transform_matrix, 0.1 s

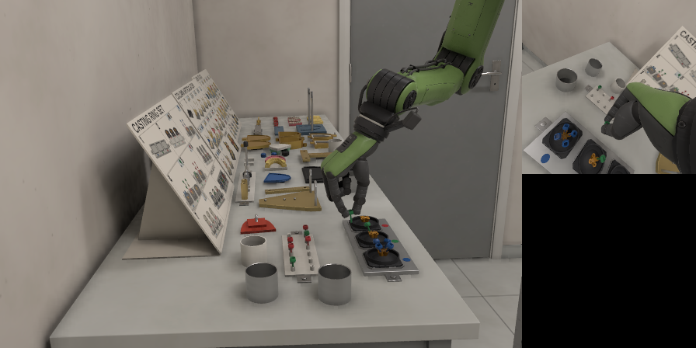R 347 -291 91, -11 7 -99, 84 -53 -13, 0, tips 15 36 125, 16 56 126, 6 44 67, -10 40 59. Base. Camera 985 229 406, -61 -74 -28, -76 65 -4
matrix: 0.530 0.841 -0.110 0.347 0.848 -0.526 0.066 -0.291 -0.002 -0.128 -0.992 0.091; gripper: 0.000; thumb: 0.015 0.036 0.125; index: 0.016 0.056 0.126; middle: 0.006 0.044 0.067; ring: -0.010 0.040 0.059
base: 0.000 0.000 0.000

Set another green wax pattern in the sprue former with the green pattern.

matrix: 0.519 0.825 -0.222 0.312 0.853 -0.518 0.070 -0.282 -0.057 -0.225 -0.973 0.075; thumb: 0.015 0.043 0.122; index: 0.017 0.049 0.123; middle: 0.006 0.044 0.065; ring: -0.010 0.041 0.059
